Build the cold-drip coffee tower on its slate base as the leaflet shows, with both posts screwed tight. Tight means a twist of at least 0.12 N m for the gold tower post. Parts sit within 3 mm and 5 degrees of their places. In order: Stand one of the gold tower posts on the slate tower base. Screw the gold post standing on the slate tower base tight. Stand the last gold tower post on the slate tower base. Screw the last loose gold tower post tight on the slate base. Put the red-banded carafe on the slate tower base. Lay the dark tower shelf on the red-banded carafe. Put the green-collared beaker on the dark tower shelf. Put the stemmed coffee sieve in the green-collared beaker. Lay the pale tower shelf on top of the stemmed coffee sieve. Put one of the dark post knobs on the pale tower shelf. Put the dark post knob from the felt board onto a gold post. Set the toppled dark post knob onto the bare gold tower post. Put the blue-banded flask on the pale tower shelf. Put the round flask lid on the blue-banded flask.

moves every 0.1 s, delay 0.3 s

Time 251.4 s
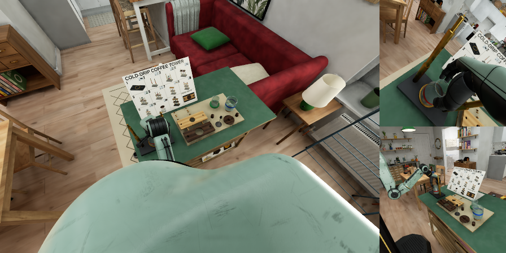C559 R450677346501600501440499580058t519518648i531594650m508595650r487549578e494663254

hold
hold
R491494505t500498500i500502500m500501500
R481487510500501500500t500495500i500505500m500505500
R476483518t500492500i500509500m500508500
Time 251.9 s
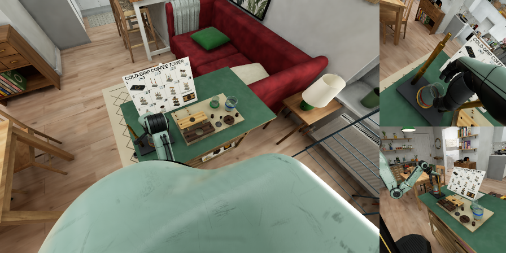C559 R450672346501600501440499580058t519518648i531594650m508595650r487548579e493663257

R477482524500501500500t501491500i500509500m500509500
R485483529500502500500
R495486532500503500500
R507490535500503501500
R518495535500503501500t500499500
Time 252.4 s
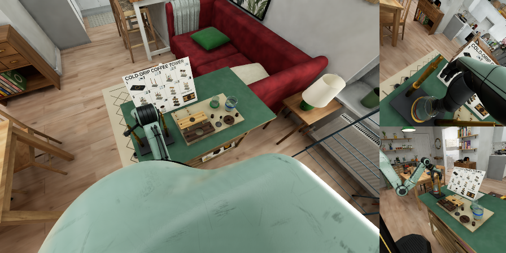C559 R440664355501600501441500581076t519509649i531604650m508604650r487548579e486660273

R529500533500503501500
R538504530501503500500
R546508523501504500500
R549511516500504500500
R550513509500503500500
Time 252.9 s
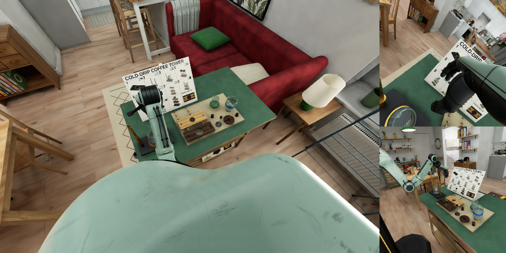C559 R447661372500600500445500584080t520506648i531605650m508605650r487548579e486656284

R550514502501503500500
R550516496501503500500
R550517491500503499500
R548518486
R546519482500502499500
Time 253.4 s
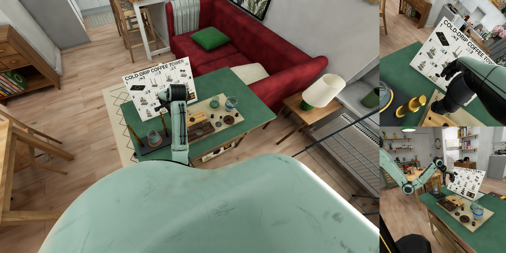C559 R474667380500600500451500587080t520506648i531605650m508605650r487548579e495657284

R544519479
R542520476500501500500
R537519476
R530517478499501499500
R522513483
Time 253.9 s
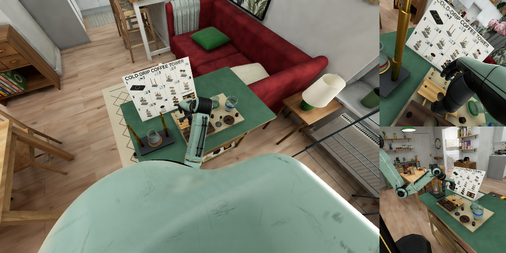C559 R503679371500600501454499589080t520506648i531605650m508605650r487548579e503661270

R515509489
R508505494
hold
hold
hold
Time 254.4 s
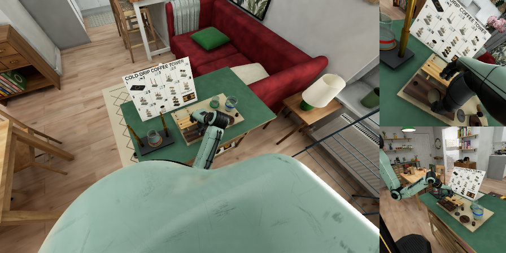C559 R516686362500600501455499589080t520506648i531605650m508605650r487548579e503662264

R500508500
R501516500
R501518500
R500517500
R500515499
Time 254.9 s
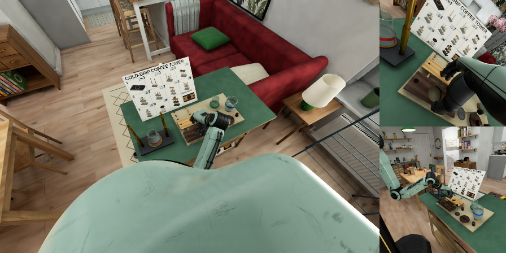C559 R517689361500600500455500589080t520506648i531605650m508605650r487548579e503662263

R500513499
R500511500
R500509500
R500505500
hold
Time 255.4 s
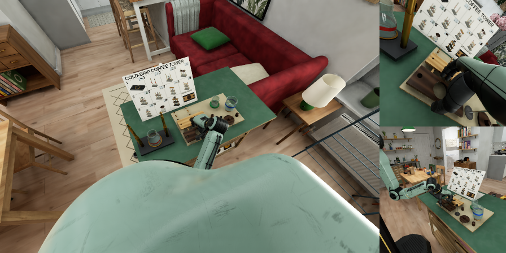C559 R517697361500600500455500589080t520506648i531605650m508605650r487548579e502663261

Rm500501500
hold
Rt500503500i500498500m500499500
R499500501t500506500i500494500m500495500
Rt500506500
R499500501t500505500i500494500m500495500
Rt499500500i500499500m500495500
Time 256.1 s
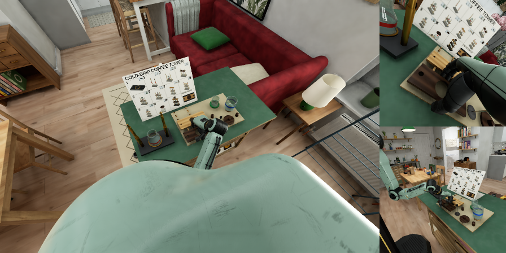C559 R517699361500600500455500589077t520508648i531604650m508604650r487548579e502663260

Rt500501500m500499500
Rt500510500i499496500m500497499r500500499
Rt501520499i499491500m500493499r500500496
Rt501525497i499488499m500489498
Rr500500496
Rt502524497i499487499m499488498r500500497
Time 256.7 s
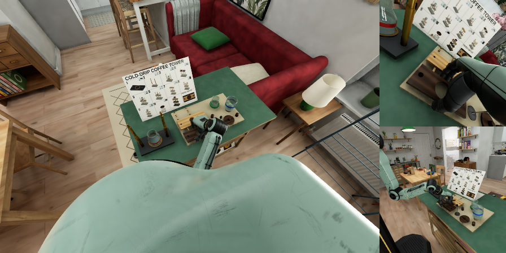C559 R516699362500600500455500589069t520511649i531599650m508599650r487548579e502663260

Rr500500497
Rr500501497
hold
Rr500501497
R500499500
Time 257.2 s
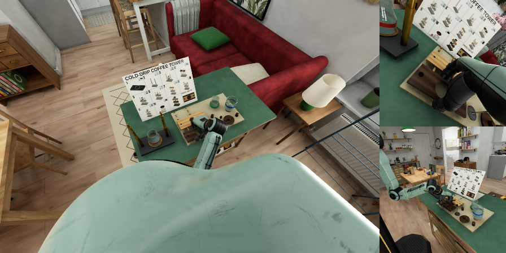C559 R517699362500600500455500589066t520513649i530599650m508599650r487548573e502663260

R500492500r500501497
R500485500
R500483500
R500485500t501524497r500502499
R500491500
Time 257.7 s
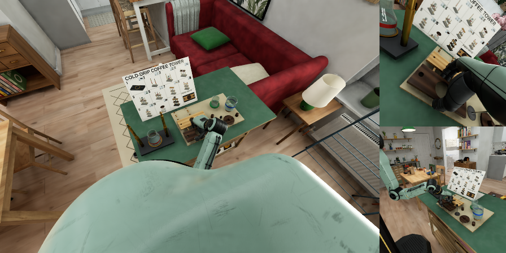C559 R517698361500600500455500589066t520513649i530599650m508599650r487550569e502663260

R500497500
hold
hold
hold
R500496500e500496501
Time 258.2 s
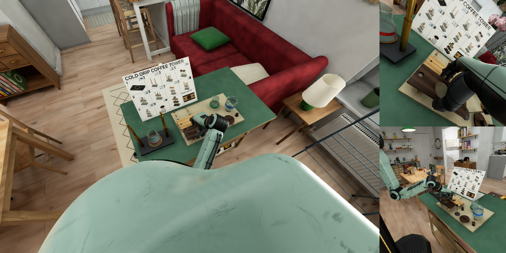C559 R517692362500600500455500589066t520513649i530599650m508599650r487552567e503662262

R500489500e500489501
R500482500e500482500
R500477500e500479501
R500473500e501479502
R500476500e501480502
R500480500e500480501
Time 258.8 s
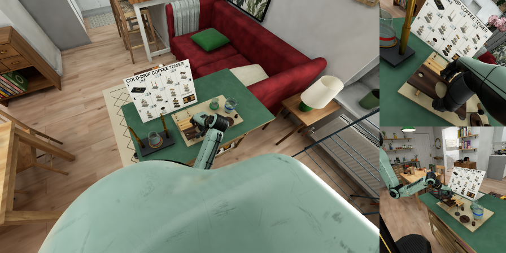C559 R517691362500600500455500589066t520513649i530599650m508599650r487552567e503662262

R500481500e500480500
R500480500e500480500
R500481500e500480500
R500480500e500480500
R500480500e500480500
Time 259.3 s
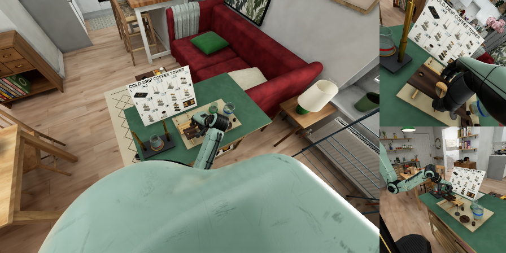C559 R517690362500600500455500589066t520513649i530599650m508599650r487552567e503662263

R500482500e500480499
R500487499e499481498
R500493499e499489498
hold
R499500500
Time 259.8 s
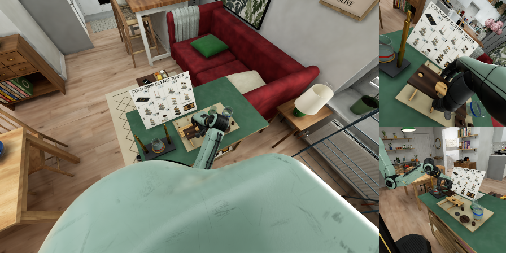C559 R517691362500600500455500589066t520513649i530599650m508599650r487552567e503662262

hold
R500499500
R500498500
R496491501
R491481502
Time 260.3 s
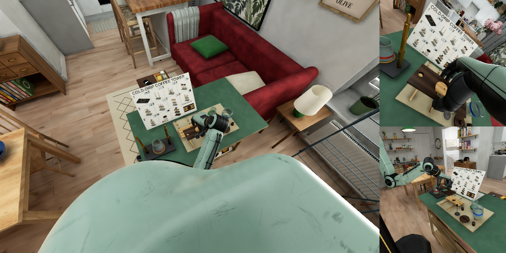C559 R517692362500600500455500589066t520513649i530599650m508599650r487552567e503662262

R486470503
R480462503
R475459503499501500500
R471458503
R465461502500501501500
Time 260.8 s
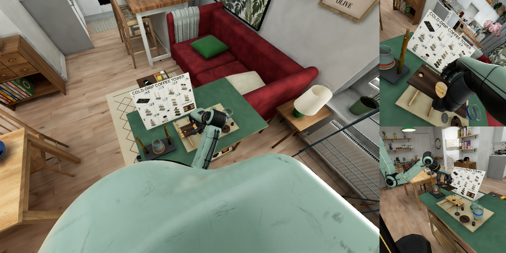C559 R510679363501600500455500589066t520513649i530599650m508599650r487552567e503662266

R460467499
R455476495
R451482493500501500500
R450488491
R449493489
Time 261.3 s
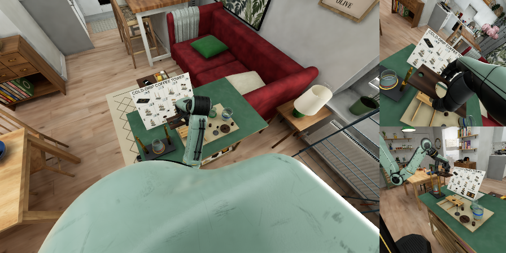C559 R490660362501600500457500590066t520513649i530599650m508599650r487552567e499660274

R449498488
R450500487500500501500
R455502487t500524497i500487499m500488498
R461503488
R469502491
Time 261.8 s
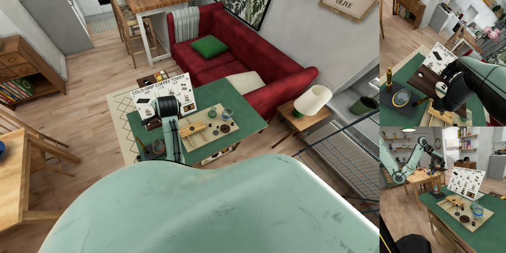C559 R461657356501600500458500591066t520513649i530599650m508599650r487552567e491660272

R478501494500500501500
R488501497
hold
hold
hold
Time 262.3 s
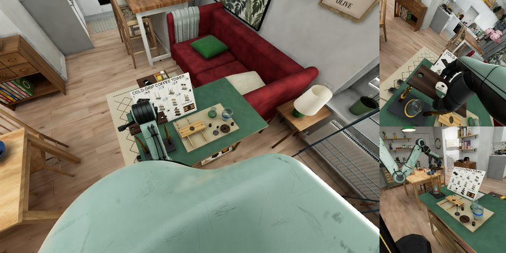C559 R446658352501600500458500591066t518513649i531598650m508599650r487552567e487661270

hold
R502504494500501500500
R505509489t502524497
R506511487501501500500
R505511487
